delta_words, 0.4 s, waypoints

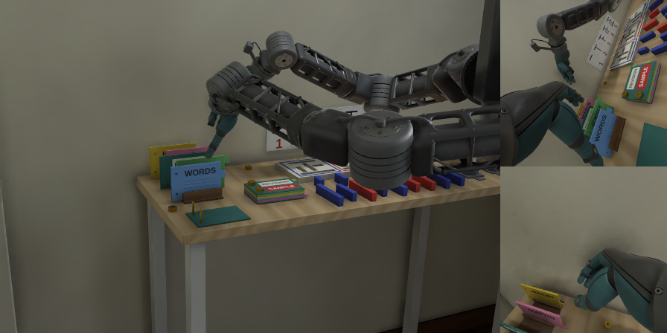R -63 359 1632, -47 86 -20, -39 0 92, 22, tips 15 28 125, 24 65 125, 6 65 126, -10 40 66. L -69 372 1361, -36 88 31, -21 24 -95, 96, tips 15 12 123, 23 -106 124, 6 -106 125, -10 -40 66. Base. Camera 541, 0 30 95, 100 -2 0

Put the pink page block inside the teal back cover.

R right 3 down 62 near 37 ccw 2 close 1t500500500r500500500 L right 1 down 1 near 1t500500500i499500500m500500500r500500500 B500500500
